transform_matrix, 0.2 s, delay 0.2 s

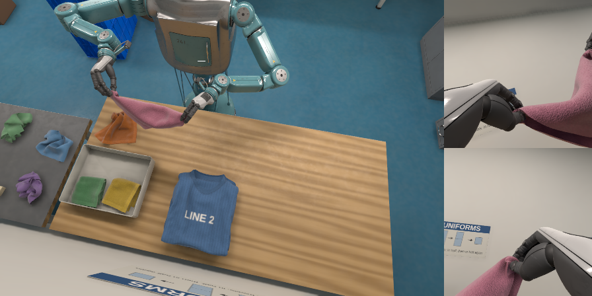R 553 -172 1239, 69 51 -51, 71 -32 63, 1, tips 15 43 122, 19 59 125, 5 59 125. L 562 91 1141, 73 -52 -43, -55 -8 -83, 0, tips 16 -46 122, 21 -56 125, 3 -53 124. Base. Camera 980 336 1982, -36 -8 -93, -20 98 -1
right matrix: -0.156 0.708 0.689 0.553 0.796 -0.323 0.512 -0.172 0.585 0.628 -0.514 1.239; gripper: 0.001; thumb: 0.015 0.043 0.122; index: 0.019 0.059 0.125; middle: 0.005 0.059 0.125
left matrix: -0.402 -0.547 0.734 0.562 -0.848 -0.079 -0.524 0.091 0.345 -0.833 -0.432 1.141; gripper: 0.000; thumb: 0.016 -0.046 0.122; index: 0.021 -0.056 0.125; middle: 0.003 -0.053 0.124
base: 0.000 0.000 0.000

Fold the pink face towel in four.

right matrix: -0.040 0.777 0.628 0.551 0.652 -0.456 0.606 -0.184 0.758 0.433 -0.488 1.205; gripper: 0.000; thumb: 0.020 0.073 0.105; index: 0.020 0.036 0.114; middle: 0.005 0.047 0.120
left matrix: -0.385 -0.551 0.740 0.555 -0.897 0.035 -0.441 0.090 0.217 -0.834 -0.508 1.155; thumb: 0.020 -0.075 0.105; index: 0.020 -0.031 0.113; middle: 0.005 -0.044 0.119
